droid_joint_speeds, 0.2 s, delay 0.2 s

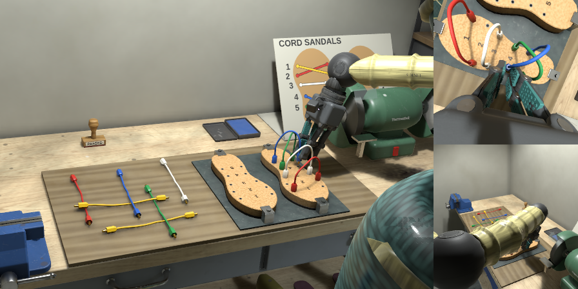R joints 127 68 44 96 121 67 -63, 727 -475 930, 6 34 -94, 98 -19 -1, 13. Torso joints 587. Camera -191 627 1652, 67 -58 -46, -62 -78 8

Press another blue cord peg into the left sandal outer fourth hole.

[-0.04, -0.01, -0.01, -0.02, 0.00, -0.04, -0.02, 1.00, 0.000]
